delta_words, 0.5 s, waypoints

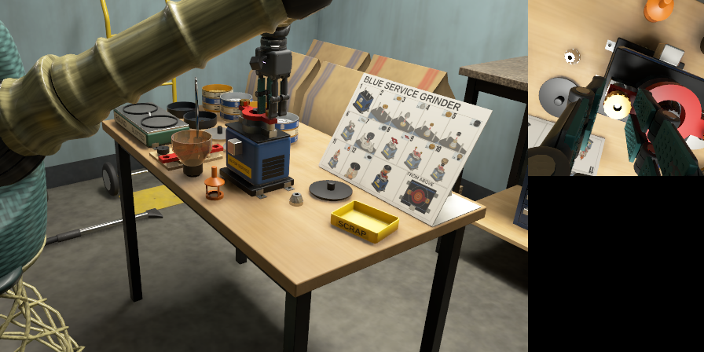R 29 385 1264, 0 100 0, -62 0 79, 33. Base. Camera 611, 1 41 91, 100 -2 0

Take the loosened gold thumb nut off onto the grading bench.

R left 1 cw 62 B500500500
